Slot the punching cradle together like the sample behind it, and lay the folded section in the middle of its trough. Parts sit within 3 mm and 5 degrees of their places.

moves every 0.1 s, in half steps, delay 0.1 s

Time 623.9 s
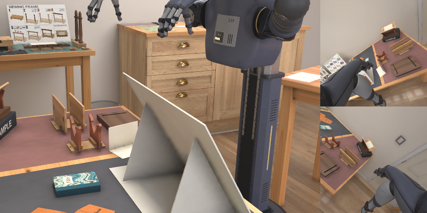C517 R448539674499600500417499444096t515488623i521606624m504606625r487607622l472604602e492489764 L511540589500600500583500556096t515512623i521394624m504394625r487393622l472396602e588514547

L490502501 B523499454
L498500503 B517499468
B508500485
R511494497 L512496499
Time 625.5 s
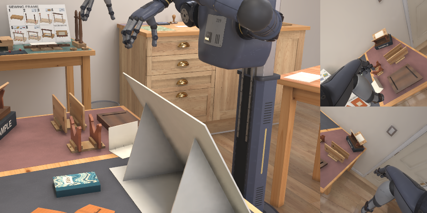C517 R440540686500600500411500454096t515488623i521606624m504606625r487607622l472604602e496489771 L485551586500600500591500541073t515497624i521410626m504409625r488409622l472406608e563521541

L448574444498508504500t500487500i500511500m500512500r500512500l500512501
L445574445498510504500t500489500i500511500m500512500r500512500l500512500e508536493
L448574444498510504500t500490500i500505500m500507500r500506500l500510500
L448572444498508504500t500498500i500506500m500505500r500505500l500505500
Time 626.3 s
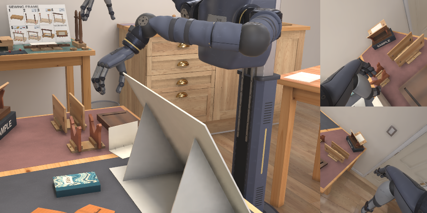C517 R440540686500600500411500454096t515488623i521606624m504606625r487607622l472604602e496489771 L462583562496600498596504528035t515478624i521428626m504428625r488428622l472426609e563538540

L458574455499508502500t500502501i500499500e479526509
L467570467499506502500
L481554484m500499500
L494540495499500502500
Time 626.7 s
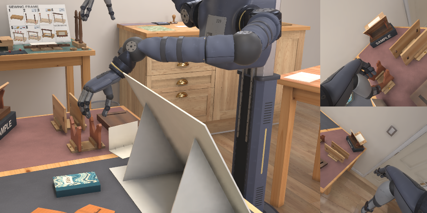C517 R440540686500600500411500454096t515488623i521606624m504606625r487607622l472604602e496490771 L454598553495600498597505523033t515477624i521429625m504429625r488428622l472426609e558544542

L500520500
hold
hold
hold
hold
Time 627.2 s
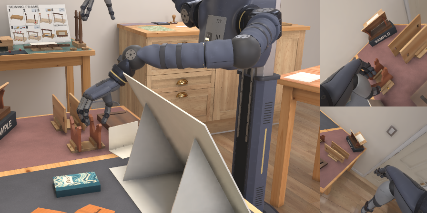C517 R440540686500600500411500454096t515488623i521606624m504606625r487607622l472604602e496490771 L453602553495600497597506523034t515478624i521429625m504428625r488428622l472426609e558547542

L497518501t500495500i500504500m500504500r500504500l500504500
L497538501t500490500i500511500m500511500r500511500l500511500
L499548502t500494499i500502500m500501500r500506500l500506500
L500542500t500498500i500502500m500502500l500502500
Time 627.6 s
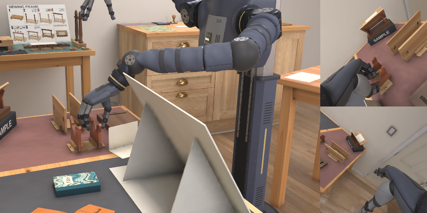C517 R440540686500600500411500454096t515488623i521606624m504606625r487607622l472604602e496490771 L453607553495600498597506523022t515471625i521435625m504435625r488434622l472433609e557549543

L500530500t500499500i500502500m500501500r500503500l500503500
L500518500t500491498i500508499m500506499
L499508502t500498500i500503500m500503500
Lt500497499i500502499
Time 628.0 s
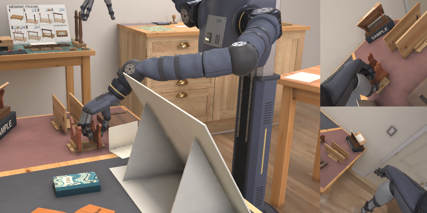C517 R440540686500600500411500454096t515488623i521606624m504606625r487607622l472604602e496490771 L453613553495600497597506523013t515466623i521439625m504437625r488438622l472436609e557552544

Lt501491497i500505498m500502499
Lt500499500i500501500m500501500
Lt499498502i500504500m500505501r500505500l500505500
Lt502486496i500509497m500509496r500506499l500506499
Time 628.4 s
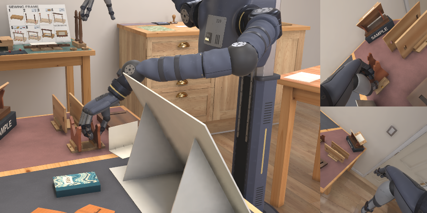C517 R440540686500600500411500454096t515488623i521606624m504606625r487607622l472604602e496490771 L453613553495600497597506523009t516464623i521440625m504439625r488439622l472437609e557552544

Lt503481493m500509496r500507499l501507499
Lt503478490m500509495r500505498l502505499
Lt502478490m501509495
Lt502478489
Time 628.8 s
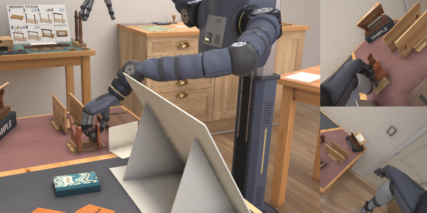C517 R440540686500600500411500454096t515488623i521606624m504606625r487607622l472604602e496490771 L453614553495600498597506523003t516460623i522441624m504444623r487446620l473445608e557552544

Lt501478489r501502499
Lr501504499
Lm500507496r501505499
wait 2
L500486500r500501499
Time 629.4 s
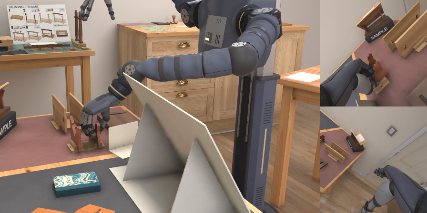C517 R440540686500600500411500454096t515488623i521606624m504606625r487607622l472604602e496490771 L453613553495600497597506523002t516460623i522441624m505444623r488447621l474446608e557552544

L500472500r499500499
L502464505500502500500e505480496
L506468514498508499500r499501498e503476495
L512480529497518496500t500480491i499509497r500503498e505484496
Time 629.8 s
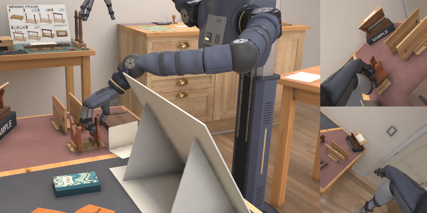C517 R440540686500600500411500454096t515488623i521606624m504606625r487607622l472604602e496489771 L453608554495600497597506522002t517458622i522440625m504443623r487446620l474446608e557550543

L517492541498526495500t500481491r501504498e506494497
L521496551498532495500e506494497
L523496559497536494500
L523494564497538494500
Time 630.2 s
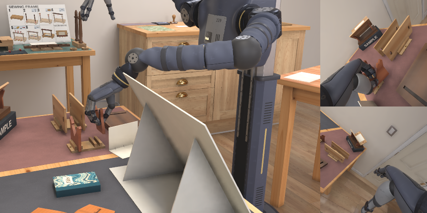C517 R440540686500600500411500454096t515488623i521606624m504606625r487607622l472604602e496489771 L457606563497600496600503502002t518458622i521439625m504444623r487448619l474446608e559548542

L523494564497540494500
L523494564497540494500
L523494564497538492500
L522494561497538492500
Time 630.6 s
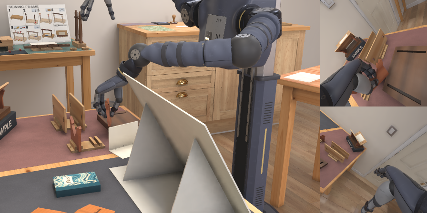C517 R440540686500600500411500454096t515488623i521606624m504606625r487607622l472604602e496489771 L462605577501600493596498473002t518458622i521439625m504444623r487448619l474446608e558546542

L519494559497538494500
L511496557497538494500
L507498556497538494500e468492515
L500498552497538494500
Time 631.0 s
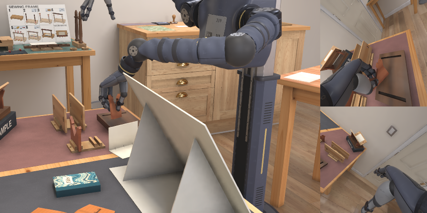C517 R440540686500600500411500454096t515488623i521606624m504606625r487607622l472604602e496489771 L466604590503599490585492447002t518458622i521439625m504444623r487448619l474446608e555546544

L493498548497540494500
L489500546497540492500
L489500546497538492500
L489500546497538494500
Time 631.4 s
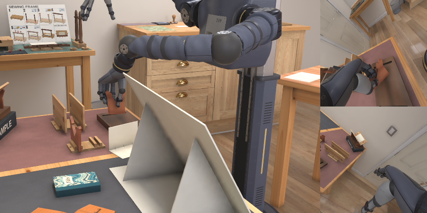C517 R440540686500600500411500454096t515488623i521606624m504606625r487607622l472604602e496489771 L464604600505599486565486425002t518458622i521439625m504444623r487448619l474446608e546545548

L489500546497538494500
L489500546497538494500
L490498545497538494500
L490500540496532495500
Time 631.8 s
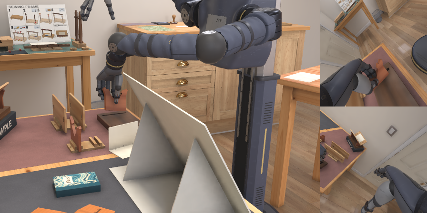C517 R440540686500600500411500454096t515488623i521606624m504606625r487607622l472604602e496489771 L462604609505598482541481411002t518458622i521439625m504444623r487448619l474446608e536546556

L492504532497526496500
L496514521499516497500
L498522508498508499500e489504512
L499518502
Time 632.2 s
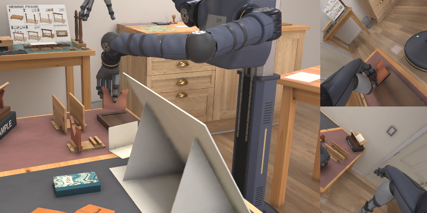C517 R440540686500600500411500454096t515488623i521606624m504606625r487607622l472604602e496489771 L461606615505598479525479405002t518458622i521439625m504444623r487448619l474446608e530548562

hold
hold
hold
L501500498505502498500
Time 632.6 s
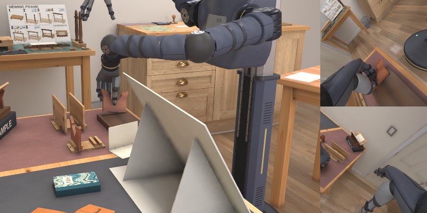C517 R440540686500600500411500454096t515488623i521606624m504606625r487607622l472604602e496489771 L461607615504598479524478405002t518458622i521439625m504444623r487448619l474446608e529548563

L498502495513506493500
L496504491519508490500
L495504493522510489500
L497506494516508490500
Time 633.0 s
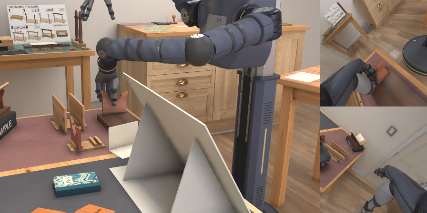C517 R440540686500600500411500454096t515488623i521606624m504606625r487607622l472604602e496489771 L460608615509599488519487403002t518458622i521439625m504444623r487448619l474446608e529550564

L499508497
L500506500501500498500
L502504501502500496500
L503504499505500496500
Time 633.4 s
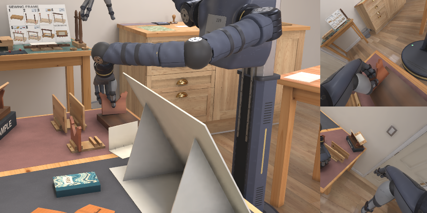C517 R440540686500600500411500454096t515488623i521606624m504606625r487607622l472604602e496489771 L460609614512599493516492402002t518458622i521439625m504444623r487448619l474446608e528553566

L500504500505500496500
L498502499506500497500
L499502502509500500500
L500502500512500504500
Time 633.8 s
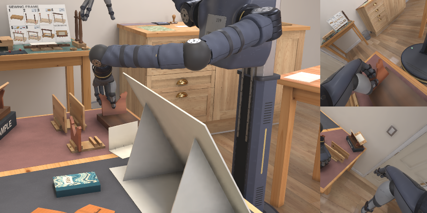C517 R440540686500600500411500454096t515488623i521606624m504606625r487607622l472604602e496489771 L460610614515599498516495401002t518458622i521439625m504444623r487448619l474446608e527554567

L502502496514500507500r501499501
L504506493516500508500r501500501
L505508491518498509500r501501501
L506508489519498507500i500509497
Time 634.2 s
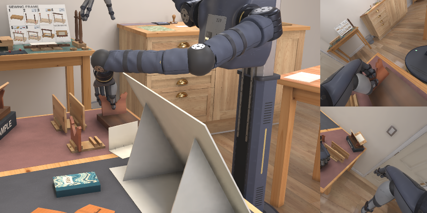C517 R440540686500600500411500454096t515488623i521606624m504606625r487607622l472604602e496489771 L460611614510599508516507401002t518458622i521439625m504443623r488447620l474446608e530558565

L505510491516500508500r500503500
L504510493511500506500r500503499
L502510496505500503500
hold
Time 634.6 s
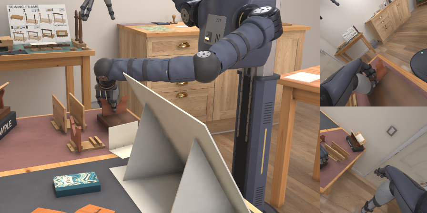C517 R440540686500600500411500454096t515488623i521606624m504606625r487607622l472604602e496489771 L461612612505598518516517403002t518458622i522439625m504443623r488448621l474446608e534562563

L502504501
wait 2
L500500500t499489495i500506498m500505497r500500499
Lt500498500i500501500m500501500r500500499
Lt500501500i500499500m500499500r500499500l500499500
Lt500502500i500498500m500498500r500498500l500497500
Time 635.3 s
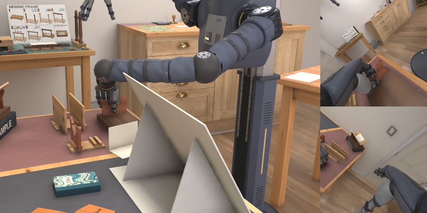C517 R440540686500600500411500454096t515488623i521606624m504606625r487607622l472604602e496489771 L461613613505598519516518403003t518458622i522438625m504443623r488447620l474446608e535563563

Lt500503500i500496500m500496500r500496501l500496500
Lt499509501i500494500m500493501r500491501l500492501
Lt498515502i499491500m500489501r500488500l499486501
Lt498514502i499495500m500491501r500490500l499487501
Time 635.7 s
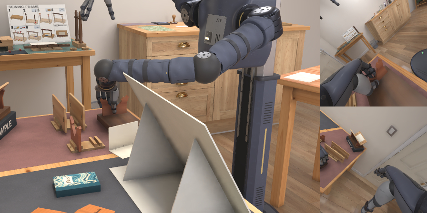C517 R440540686500600500411500454096t515488623i521606624m504606625r487607622l472604602e496489771 L461613613505598519516518403012t518463622i522434625m504438624r488442621l474441608e535563563

Lm500494501r500490500l499490500
hold
L500496500t499502500
L502478501l500499500e499486493
